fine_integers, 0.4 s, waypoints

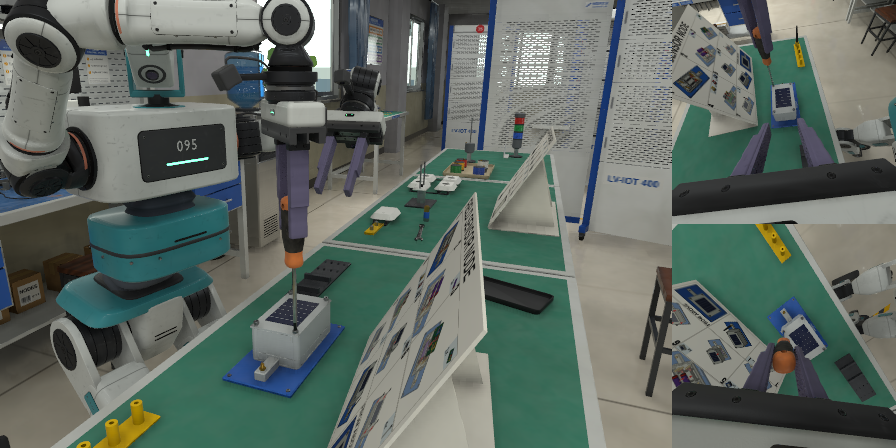R 531 -123 230, 0 0 -100, -86 51 0, 33. L 430 108 229, 20 -68 -71, -96 -29 0, 46. Base. Camera 959 -608 427, -57 77 -29, 81 59 1
53098,-12295,23020,-15522,27303,-18,3258,42962,10790,22868,20405,-15231,8451,4635,0,0,0

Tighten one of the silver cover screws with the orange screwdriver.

53089,-12208,22669,-9992,29754,-3,39,43032,10753,22840,20407,-15228,8445,4635,0,1,-1
